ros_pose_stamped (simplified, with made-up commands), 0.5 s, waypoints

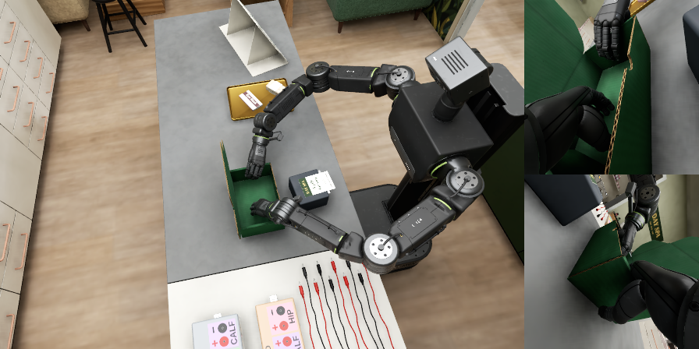R 624 -115 31, 42 21 -88, 13 95 29, 31, tips 12 17 104, 17 60 105, 3 62 105, -10 64 102, -24 73 92. L 615 51 14, 0 -1 -100, -63 78 -1, 46, tips 12 -11 104, 17 -71 105, 3 -69 105, -11 -70 102, -23 -72 92. Base. Camera 680 547 1156, -6 -50 -86, -98 20 -4
right_pose: {position: {x: 0.6240, y: -0.1150, z: 0.0310}, orientation: {x: 0.097, y: 0.965, z: 0.130, w: 0.205}}
right_gripper: {position: 0.0310}
right_thumb: {thumb_x: 0.0116, thumb_y: 0.0175, thumb_z: 0.1041}
right_index: {index_x: 0.0174, index_y: 0.0601, index_z: 0.1048}
right_middle: {middle_x: 0.0034, middle_y: 0.0620, middle_z: 0.1047}
right_ring: {ring_x: -0.0104, ring_y: 0.0643, ring_z: 0.1021}
right_little: {little_x: -0.0240, little_y: 0.0725, little_z: 0.0919}
left_pose: {position: {x: 0.6147, y: 0.0512, z: 0.0145}, orientation: {x: -0.335, y: 0.942, z: -0.004, w: 0.001}}
left_gripper: {position: 0.0461}
left_thumb: {thumb_x: 0.0125, thumb_y: -0.0114, thumb_z: 0.1038}
left_index: {index_x: 0.0174, index_y: -0.0712, index_z: 0.1053}
left_middle: {middle_x: 0.0031, middle_y: -0.0691, middle_z: 0.1048}
left_ring: {ring_x: -0.0107, ring_y: -0.0698, ring_z: 0.1023}
left_little: {little_x: -0.0228, little_y: -0.0722, little_z: 0.0920}
base: {forward: 0.0000, left: 0.0000, turn_left: 0.000}

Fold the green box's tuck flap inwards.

right_pose: {position: {x: 0.6224, y: -0.1172, z: 0.1077}, orientation: {x: 0.097, y: 0.964, z: 0.133, w: 0.209}}
right_gripper: {position: 0.0400}
right_thumb: {thumb_x: 0.0118, thumb_y: 0.0132, thumb_z: 0.1047}
right_index: {index_x: 0.0174, index_y: 0.0658, index_z: 0.1050}
right_middle: {middle_x: 0.0035, middle_y: 0.0650, middle_z: 0.1049}
right_ring: {ring_x: -0.0104, ring_y: 0.0662, ring_z: 0.1020}
right_little: {little_x: -0.0230, little_y: 0.0678, little_z: 0.0919}
left_pose: {position: {x: 0.6139, y: 0.0534, z: 0.0031}, orientation: {x: -0.335, y: 0.942, z: 0.002, w: -0.001}}
left_gripper: {position: 0.0455}
left_thumb: {thumb_x: 0.0130, thumb_y: -0.0110, thumb_z: 0.1046}
left_index: {index_x: 0.0173, index_y: -0.0687, index_z: 0.1057}
left_middle: {middle_x: 0.0030, middle_y: -0.0684, middle_z: 0.1050}
left_ring: {ring_x: -0.0107, ring_y: -0.0700, ring_z: 0.1023}
left_little: {little_x: -0.0228, little_y: -0.0715, little_z: 0.0919}
base: {forward: 0.0008, left: 0.0007, turn_left: 0.000}
